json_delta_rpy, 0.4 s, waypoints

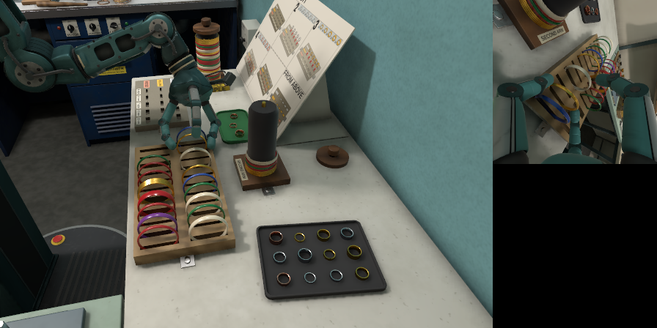R 479 -84 883, 3 -82 -57, -74 -40 54, 77, tips 0 -47 153, 40 23 152, -41 23 153. Base. Camera 536 -700 1325, 7 76 -64, 100 -8 1

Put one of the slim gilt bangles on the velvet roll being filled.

{"arm": {"position": {"x": 0.4, "y": -0.4, "z": 7.4}, "grip": 0.36, "thumb": {"thumb_x": 0.0, "thumb_y": 7.2, "thumb_z": -0.8}, "index": {"index_x": -9.6, "index_y": -5.1, "index_z": -1.6}, "middle": {"middle_x": 10.0, "middle_y": -5.6, "middle_z": -1.7}}}
